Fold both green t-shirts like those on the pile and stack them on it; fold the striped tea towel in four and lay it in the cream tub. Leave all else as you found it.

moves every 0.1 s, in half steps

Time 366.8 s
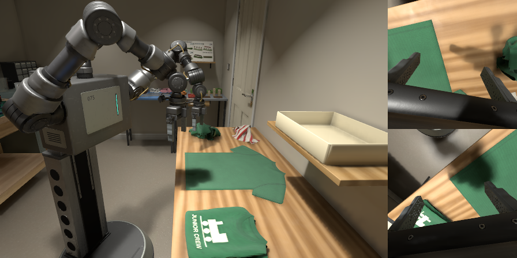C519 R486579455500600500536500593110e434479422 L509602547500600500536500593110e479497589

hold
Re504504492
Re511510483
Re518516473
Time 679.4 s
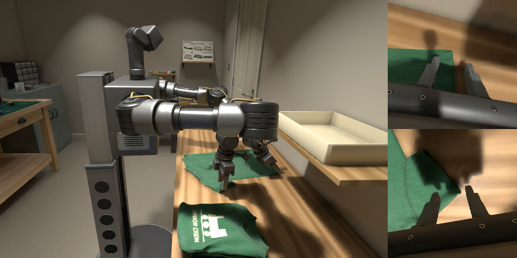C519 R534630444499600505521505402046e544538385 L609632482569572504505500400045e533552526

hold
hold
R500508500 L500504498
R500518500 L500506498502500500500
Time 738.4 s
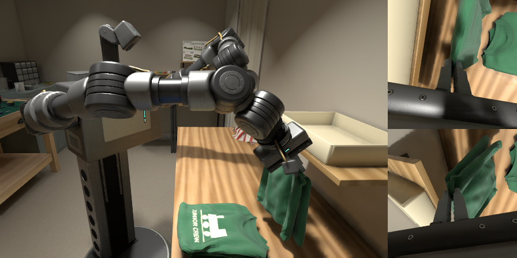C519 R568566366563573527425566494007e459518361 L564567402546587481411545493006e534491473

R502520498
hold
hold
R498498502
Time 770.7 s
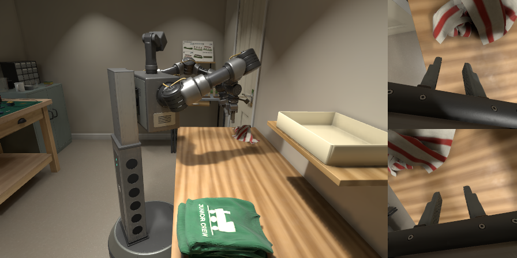C519 R566602583508598516498516401040e564507516 L569609636527596490466499406038e491523655

R503534514493468490500 L561546525502494498500
R505534514493470490500 L549544517502494498500
R507536516492470492500 L535544510
R505536518492468496500 L526542503500498500500
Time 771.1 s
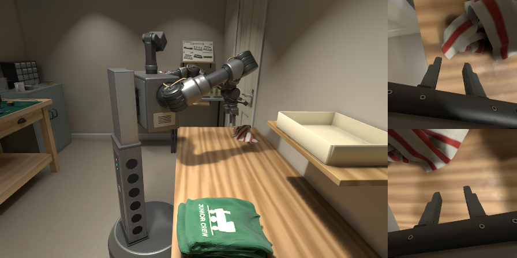C519 R567608585511599513516511402040e563510523 L578617640528596491469500405038e499533647

R505536520492466496500 L518540503
R505536520492468498500 L512536501
R503524514494478498500 L506524500
hold
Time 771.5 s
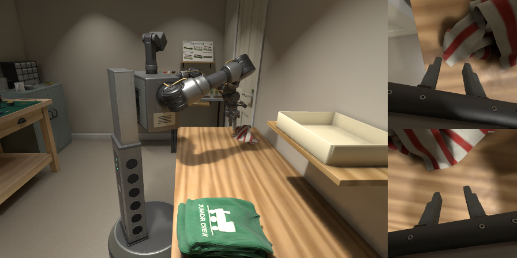C519 R568615589511599510538505408040e562514529 L582625640527596491470500405038e501539644

hold
hold
R500498500
hold
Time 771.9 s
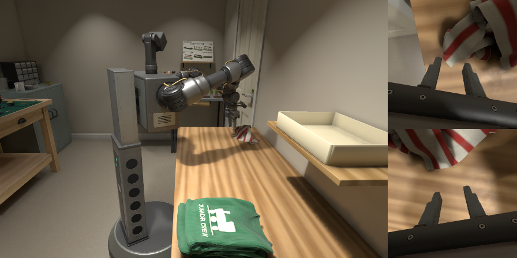C519 R568615589511599510539505408040e562514529 L581625640528596491470500405038e501539644

R500500502
L502500498
hold
hold
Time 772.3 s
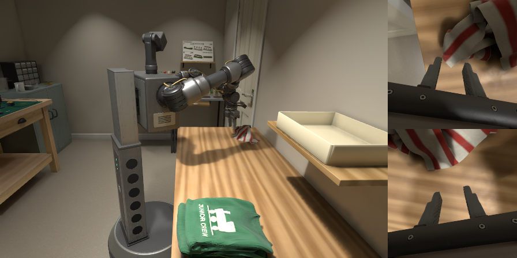C519 R568616589511599510538505408040e562514529 L582625640528596491470500405038e501539643

hold
hold
L496510502
L492520504
L492528504
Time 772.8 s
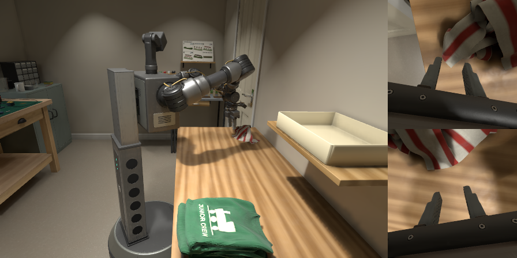C519 R568616589511599510538505408040e562514530 L581627640528596491470500405038e501540644

L494528504
L498528502
L498530502
L500530500
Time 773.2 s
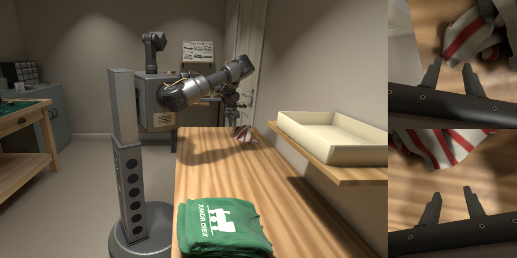C519 R568616589511599510538505408040e562514529 L581631641528596491470500405038e501544644

L500528500500500498500
L500518500
hold
L500500500
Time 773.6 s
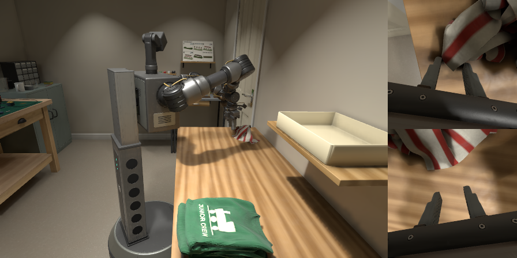C519 R568616589511599510538505408040e562514529 L580636641528596491470500405038e501546644

hold
hold
L500500500
L500502500
hold
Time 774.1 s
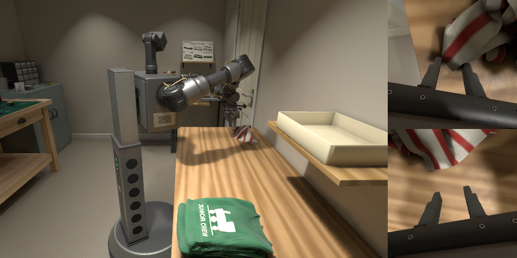C519 R568616589511599510538505408040e562514529 L581636641528596491470500405038e501547644

L500502500
L500502500
hold
L500502500500500500496
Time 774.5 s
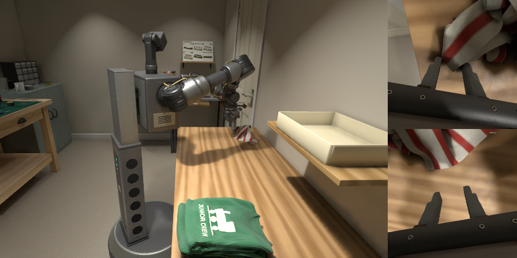C519 R568616589511599510538505408040e562514529 L581637641528596491470500405038e501547644

L502502500
L502502498500500500491
L500502498
L500502498500500500495
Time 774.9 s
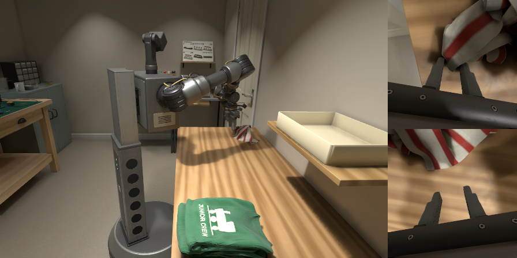C519 R568616589511599510538505408040e562514529 L581637640528596491470500405025e502547644

hold
L500502500
hold
L500504500500500500495
hold
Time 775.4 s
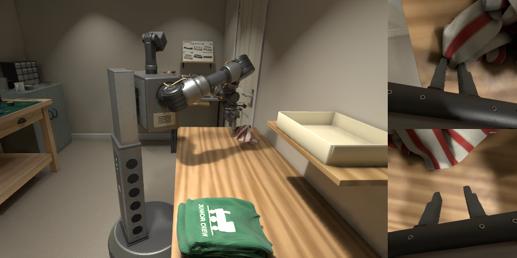C519 R568615589511599510538505408040e562514530 L581637640528596491470500405020e502548644

hold
hold
L502506502500500500495
hold
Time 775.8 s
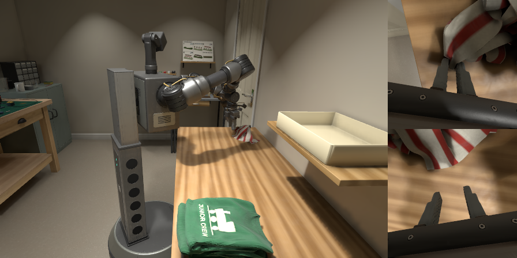C519 R568615589511599510538505408040e562514529 L581637640528595491470500405014e502548643

L500504500
L500504500
L500504500500500500495
hold
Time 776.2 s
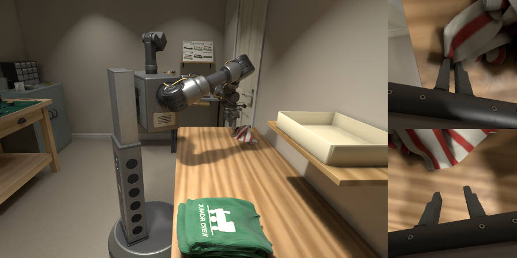C519 R568615589511599510538505408040e562514530 L581637640528595491470500405010e502548644

hold
hold
L500506500500500500497
hold
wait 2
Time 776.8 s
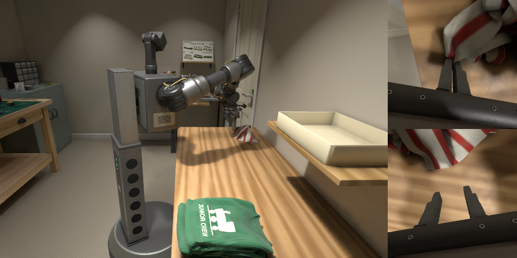C519 R568615589511599510538505408040e562514530 L581637640529595491470500405004e502548644

L500504500500500502495
hold
hold
L502506502
